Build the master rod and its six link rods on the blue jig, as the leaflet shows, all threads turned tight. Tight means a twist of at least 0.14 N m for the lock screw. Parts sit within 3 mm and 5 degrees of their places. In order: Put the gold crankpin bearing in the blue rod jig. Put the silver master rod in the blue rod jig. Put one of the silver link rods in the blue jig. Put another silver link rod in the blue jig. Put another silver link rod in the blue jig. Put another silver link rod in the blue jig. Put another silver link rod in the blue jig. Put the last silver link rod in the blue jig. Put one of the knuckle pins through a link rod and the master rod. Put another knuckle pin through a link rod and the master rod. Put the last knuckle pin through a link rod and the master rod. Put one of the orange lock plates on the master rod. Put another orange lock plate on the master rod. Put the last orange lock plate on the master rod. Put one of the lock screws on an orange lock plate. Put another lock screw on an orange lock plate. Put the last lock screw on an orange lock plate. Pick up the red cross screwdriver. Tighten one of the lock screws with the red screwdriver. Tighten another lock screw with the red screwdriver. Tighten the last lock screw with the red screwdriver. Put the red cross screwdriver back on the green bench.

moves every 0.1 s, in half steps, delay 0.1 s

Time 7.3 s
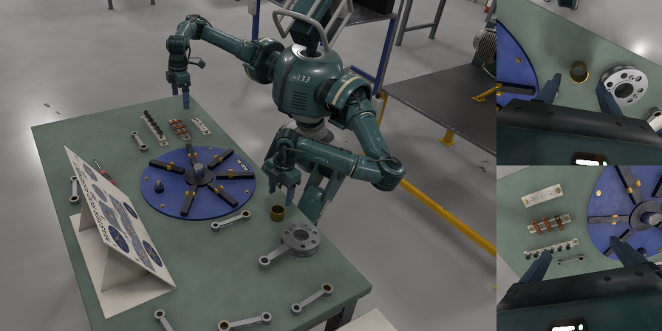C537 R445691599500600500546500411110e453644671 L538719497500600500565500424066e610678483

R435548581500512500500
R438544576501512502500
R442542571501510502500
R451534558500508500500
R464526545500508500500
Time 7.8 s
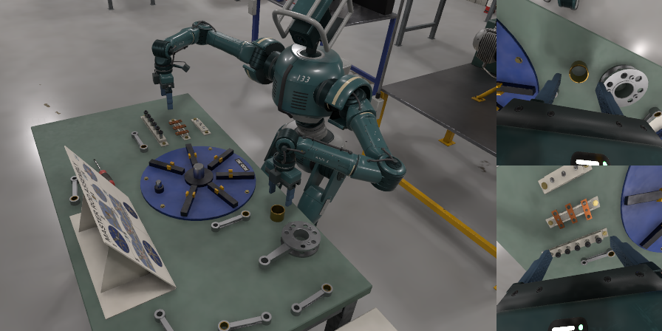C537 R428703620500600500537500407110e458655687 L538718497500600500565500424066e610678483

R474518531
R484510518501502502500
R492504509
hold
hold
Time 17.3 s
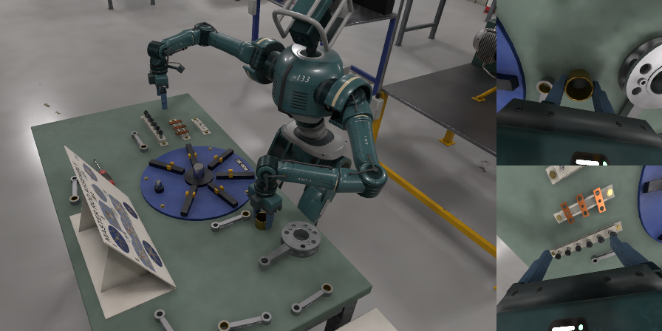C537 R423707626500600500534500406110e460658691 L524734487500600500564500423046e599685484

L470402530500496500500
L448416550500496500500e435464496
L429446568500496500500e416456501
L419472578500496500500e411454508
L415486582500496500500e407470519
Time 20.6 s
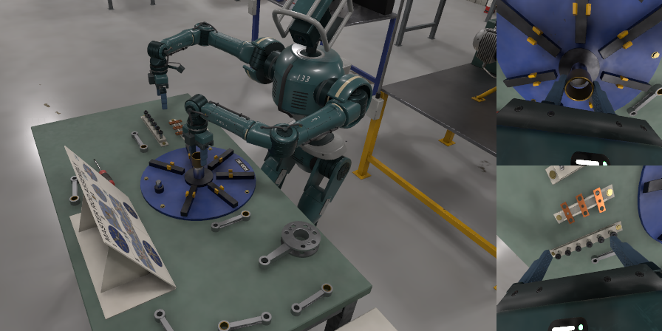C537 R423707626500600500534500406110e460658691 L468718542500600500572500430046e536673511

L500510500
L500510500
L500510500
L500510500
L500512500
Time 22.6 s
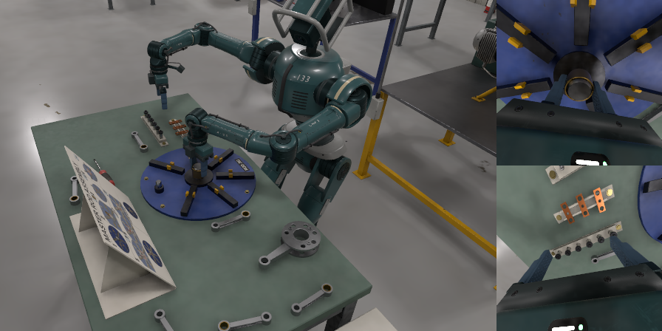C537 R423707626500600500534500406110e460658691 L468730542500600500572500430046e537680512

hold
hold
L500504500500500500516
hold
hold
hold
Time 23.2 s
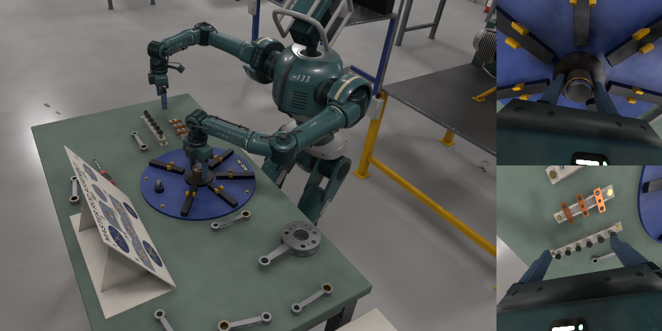C537 R423707626500600500534500406110e460658691 L468731542500600500572500430060e537680512

hold
hold
L502476499500502500486
L508452494500506500500
L528438472500522500500e524466463
L552438447500540500500e544466441
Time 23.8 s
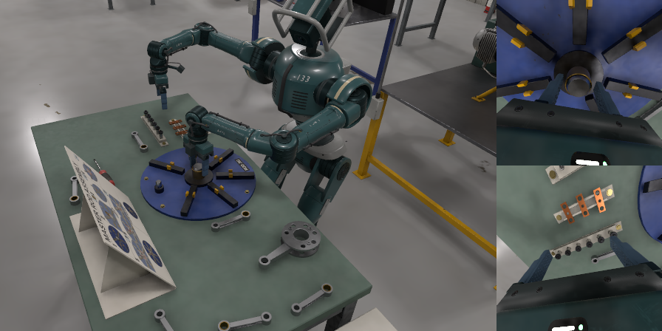C537 R423707626500600500534500406110e460658691 L469726541500600500570500429054e537678511

Re500494500 L581456416497550497500e572480423
L590480414500556497500e586492425
L590496411500556497500
L590500411499554498500
R500500500 L592500410499552498500
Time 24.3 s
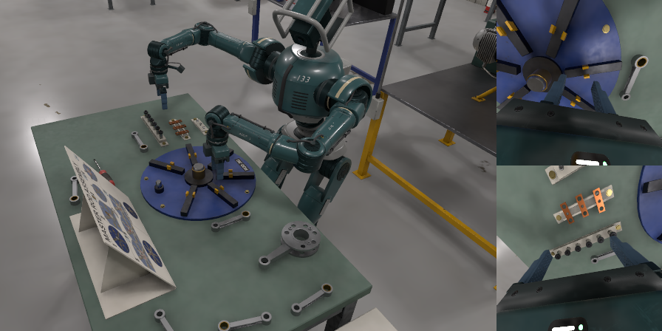C537 R423707626500600500534500406110e460657691 L488717522500600500532500405048e557673493

L590502411500550497500
L589502412500550497500
L587500411500552500500
L589500410500552500500e603486484
L589500412499552498500
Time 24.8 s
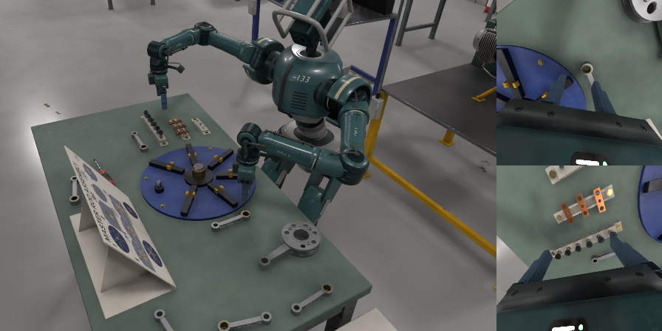C537 R423707626500600500534500406110e460657691 L513717497499600500484500401048e586673482

L589500412499552498500
L587500414499552498500
L582502417499552498500
L571506429502548499500
L556516442502536499500
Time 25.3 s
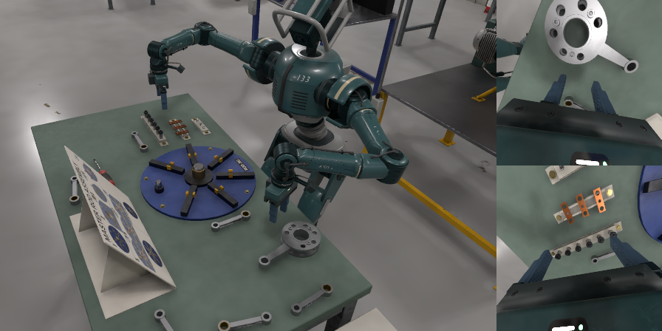C537 R423707626500600500534500406110e460657691 L537717474500600500439499421048e611671482

L541526459499524498500
L524530478497512500500
L508524491500504500500
L502514499
hold
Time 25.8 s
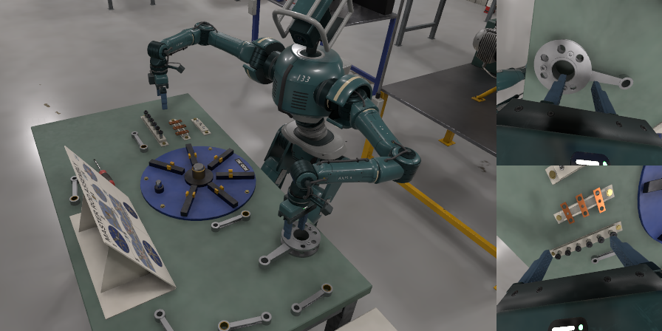C537 R423707626500600500534500406110e460657691 L546722464500600500425500434048e619671484

hold
hold
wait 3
L495510494498500501500
L492522491
L495534494
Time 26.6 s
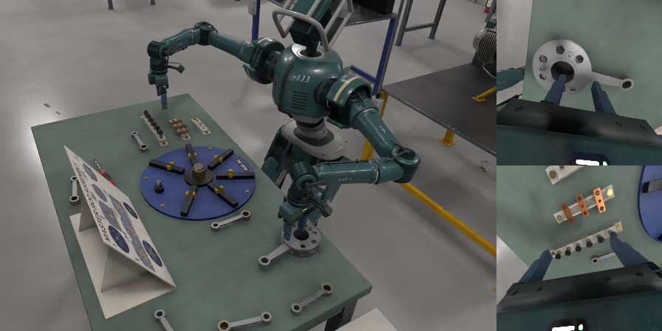C537 R423707626500600500534500406110e460657691 L546724464500600500425500434048e619672484

L499538498
L500530500
L500520500
L500510500
hold
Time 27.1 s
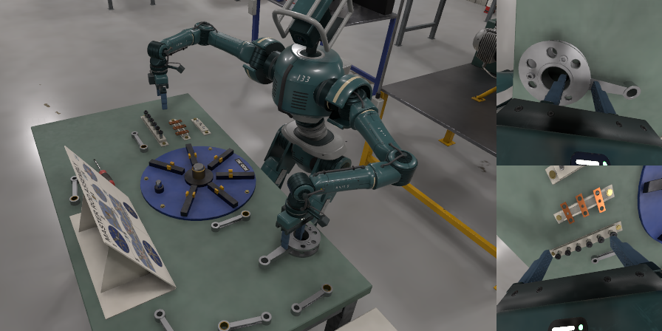C537 R423707626500600500534500406110e460657691 L545732463499600500425499434048e618674484

hold
L500502500499500498460
L500502500499500498460
L501502502502500499460
L501502502502500499460
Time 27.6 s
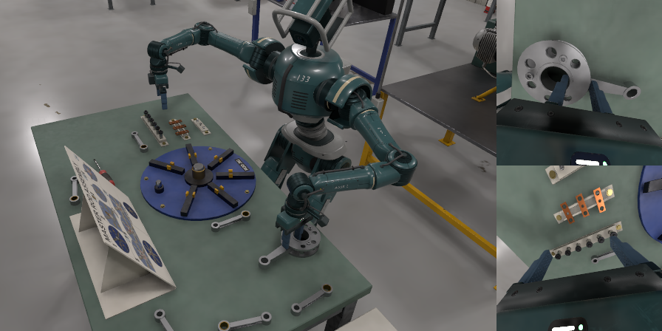C537 R423707626500600500534500406110e460657691 L545732463500600499425499434040e618674484

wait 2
L500488500500500500500
L497472500
L494440502e497478497
L486412509498502501500
L475396520
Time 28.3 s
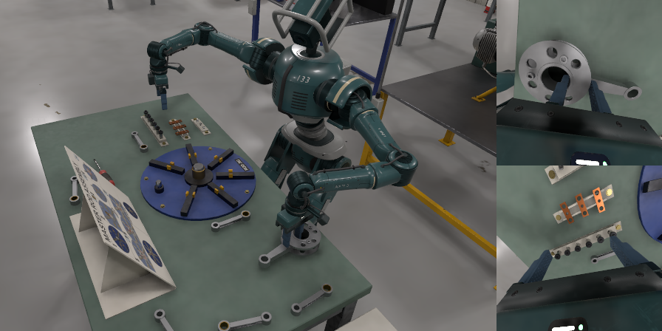C537 R423707625500600501534500406110e460657691 L545728463500600499425499434038e618672484

L464406532500504500500
L450432543500504500500
L440460554500506500500
L434478559
L433484560500504500500e434500495
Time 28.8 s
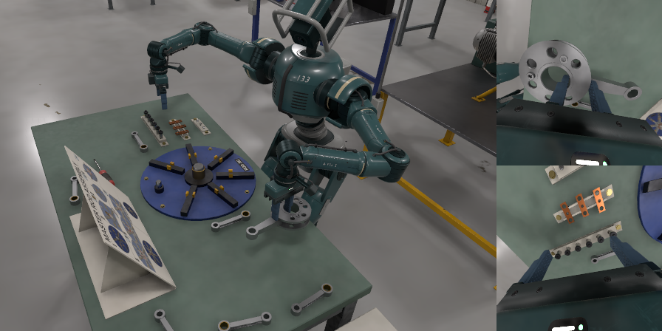C537 R423707626500600500534500406110e460657691 L534711472499600499422499437038e608669482

L434488559502504499500e433498497
L434488559502504499500e433496500
L433488560500504500500e429496504
L434488559500504500500e427498508
L434488559502504499500e425496512
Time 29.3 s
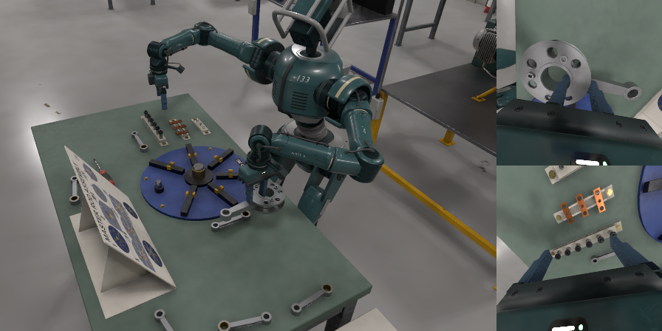C537 R423707626500600500534500406110e460657691 L516710488499600499420499439038e590669481

L436488560502504499500e426498517
L436488560500504500500e428494520
L434490559500504500500e425490525
L434488559502504499500e424496531
L434486559500504500500e425494535
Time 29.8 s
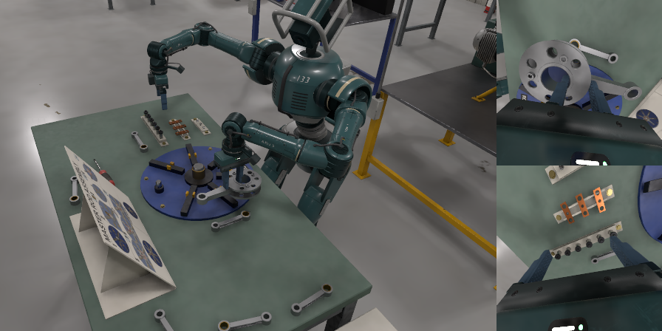C537 R423707626500600500534500406110e460657691 L499710502499600499419499442038e569669486

L437490559500504500500e432492537
L436488557500504500500e432490543
L434488559502504499500e431484548
L436488560502504499500e432482553
L440488556500504500500
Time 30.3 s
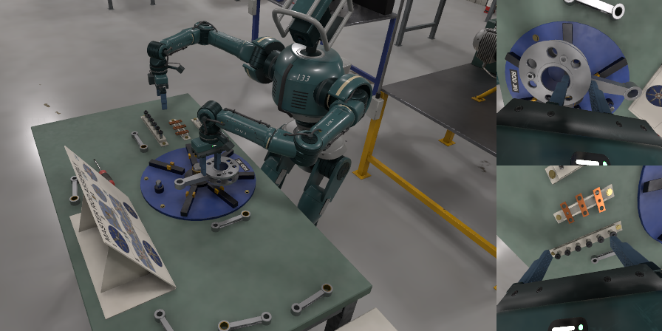C537 R423707626500600500534500406110e460657691 L478710519499600499416499445038e549668497

L442488552500504500500
L449490544500504500500
L458492540
L468496531500502500500
L476498525
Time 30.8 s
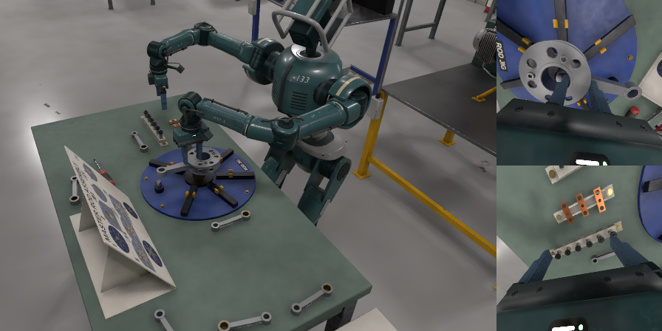C537 R423707626500600500534500406110e460657691 L463710533499600499415499448038e535666512

L487500513
L495498507
L500494503
L501490502
L503488500500500497500
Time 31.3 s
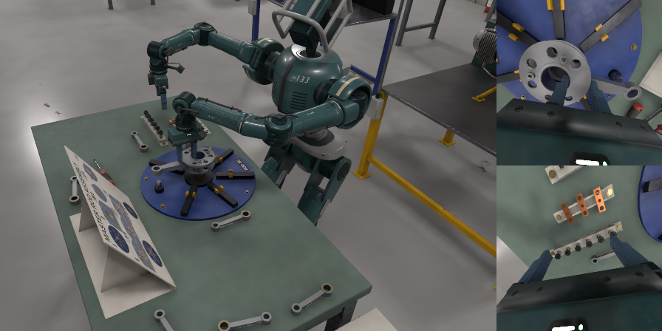C537 R423707626500600500534500406110e460657691 L459713536499600499414499448038e532667517

hold
L503488500502500499500
hold
hold
hold
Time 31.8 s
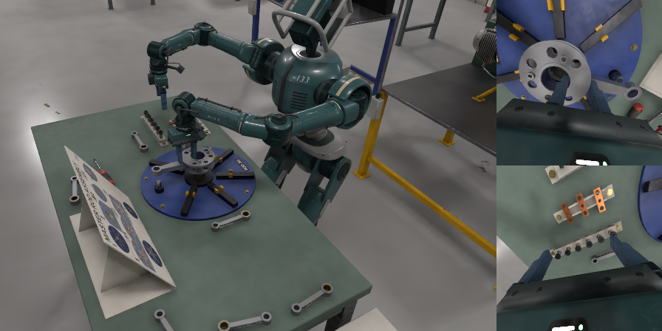C537 R423707626500600500534500406110e460657691 L459713536500600499414499448038e531667517

hold
L503488503
L504486505
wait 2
L503488500
hold
L503490500
L503494503500500497500
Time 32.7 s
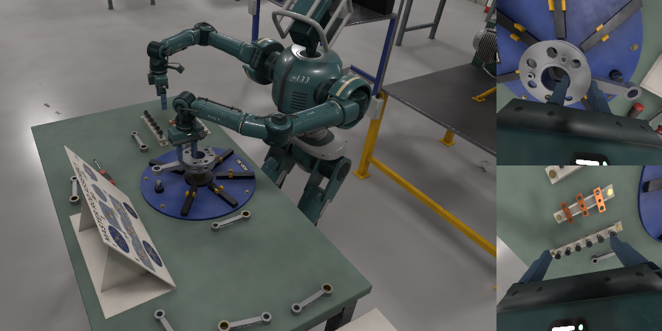C537 R423707626500600500534500406110e460657691 L459713536500600499414499448038e532667517

L503498503502500496500
L503500503
L501500502
L501500502
L503500503
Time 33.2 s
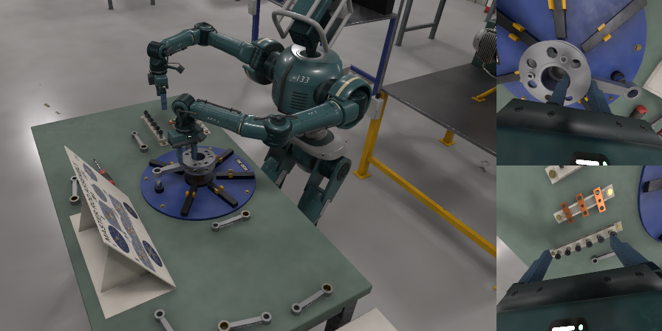C537 R423707626500600500534500406110e460657691 L459715536501600500414501448038e531668517

L504500502
L503500500
L503500500
L501498502
L501498502
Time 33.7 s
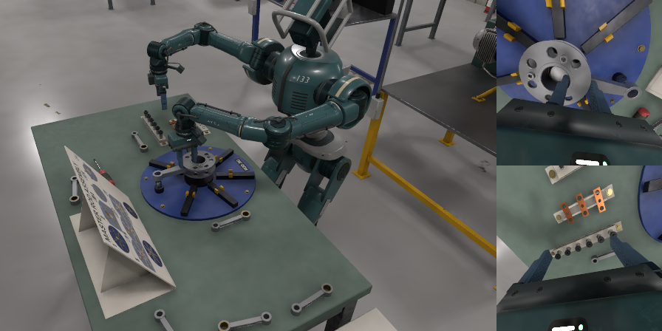C537 R423707626500600500534500406110e460657691 L459718536501600500414501448038e531670517

L501500502
L504500502
L503500500
L503500500
L501500502
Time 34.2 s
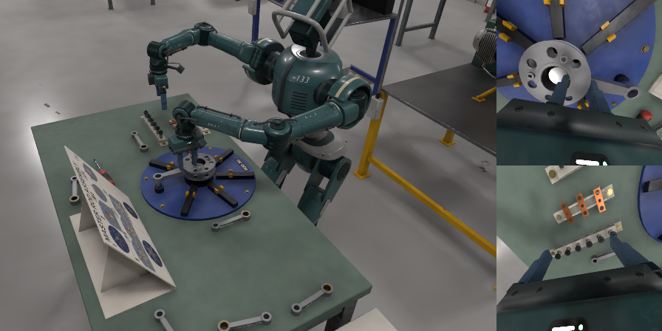C537 R423707626500600500534500406110e460657691 L459721537501600500414501448038e532671517

L501498502
L503496503
hold
hold
L503502500500500500511
L503500500
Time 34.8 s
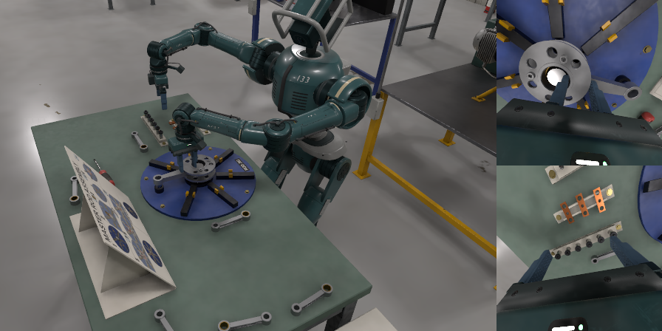C537 R423707626500600500534500406110e460657691 L459723536501600500414501448038e531672518

L503498500
L502500499
hold
hold
hold
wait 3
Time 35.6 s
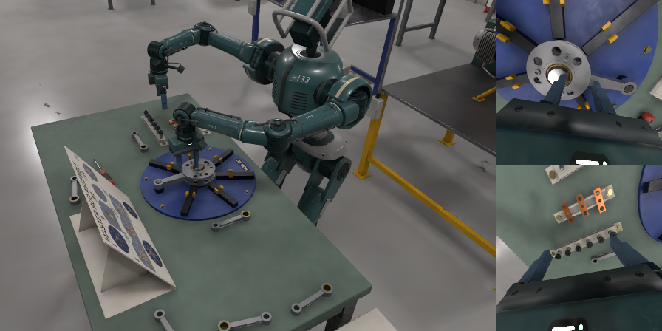C537 R423707626500600500534500406110e460657691 L460722536501600500414501448049e532672517

L499502498
hold
hold
L502482496500496500483e503486495
L510464487500488500500e507474484
L537472460500464500500
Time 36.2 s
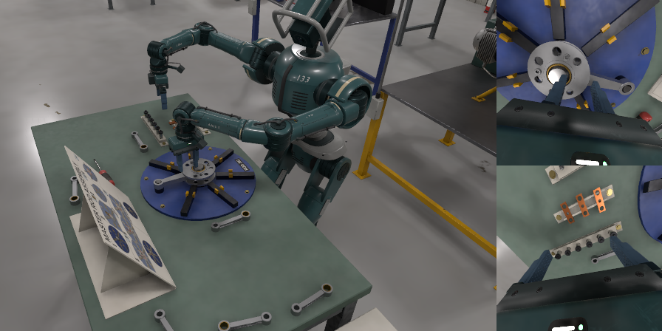C537 R423707626500600500534500406110e460657691 L460720536501600500416501446041e532671517

L561490432500438500500
L574498417500426500500
L577500414500422500500
L577500414500422500500
L577500414500422500500
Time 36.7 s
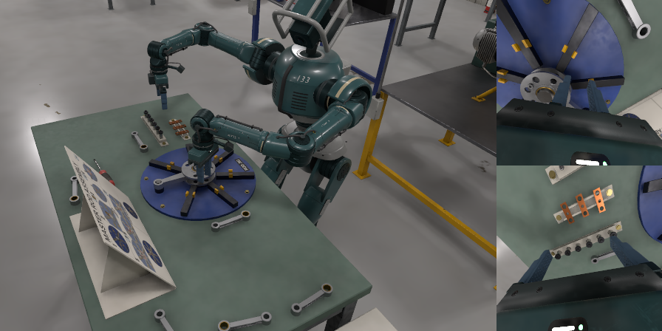C537 R423707626500600500534500406110e460658691 L477717516500600500462500408032e547672499

L577500417500422500500e580502450
L571502422500424500500
L563510428500428500500
L556522439502436499500
L538536458502452499500
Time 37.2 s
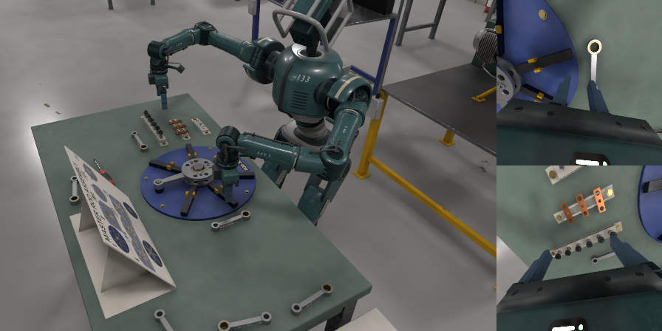C537 R423707626500600500534500406110e460657691 L497719495500600500531500405032e569674487

L523544474499466498500
L510538487499480498500
L503526497
L500514500
hold
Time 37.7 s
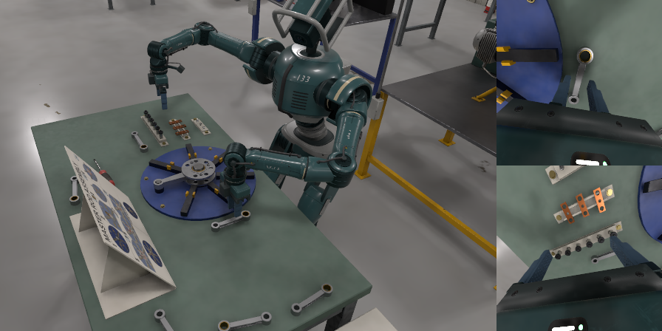C537 R423707626500600500534500406110e460657691 L501727490501600500552500414032e576679485

hold
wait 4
L499510498498500501500
L497522497
L499530496
L497530497
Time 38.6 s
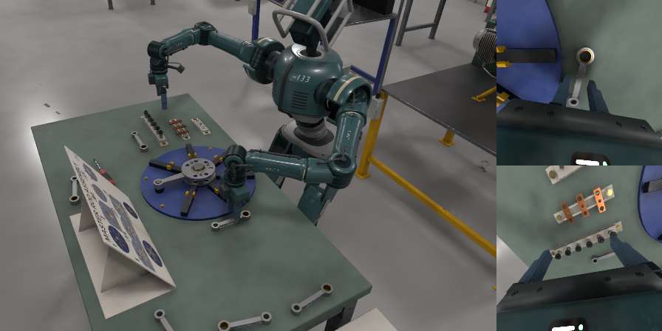C537 R423707626500600500534500406110e460657691 L501730489500600500551499414032e576680485

L499524498
L500516500
hold
hold
L500500500501500502468
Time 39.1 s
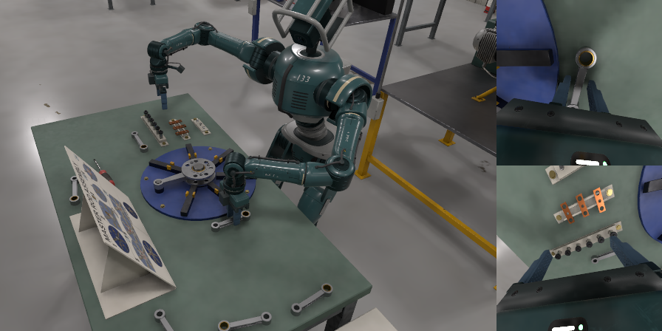C537 R423707626500600500534500406110e460657691 L501736489500600500551500414032e576682486

hold
hold
hold
hold
hold
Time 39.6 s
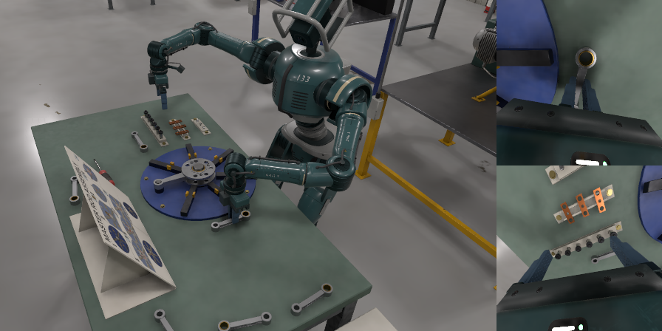C537 R423707626500600500534500406110e460657691 L501736489499600500551500414014e576682486

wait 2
L501478502e499484496
L501452504500502500500
L498420517498510501500
L501402536500518500500
L505416566500522500500
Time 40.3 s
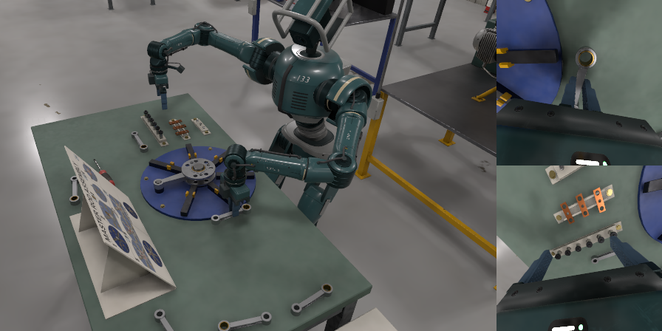C537 R423707626500600500534500406110e460657691 L501727491499600500549500413014e576678485

L507446595499524498500
L507474613499524498500
L506490619500522500500e466498512
L509500619502522499500e463500515
L508502617502522499500e457484517
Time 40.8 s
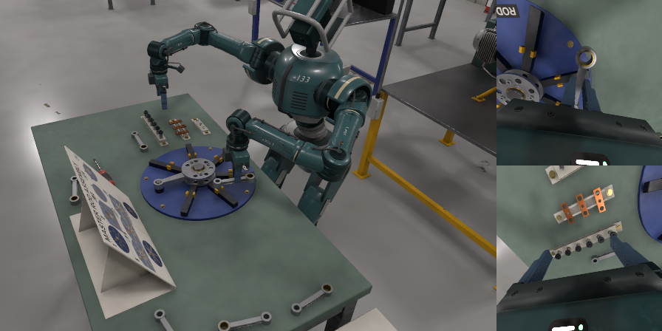C537 R423707626500600500534500406110e460657691 L502713513500600499530499405014e570674486

L508510612502520499500e454486519
L506518599501518502500e455502524
L504536569501514502500e468520521
L503546539502510499500e483524514
L503540516e495516504
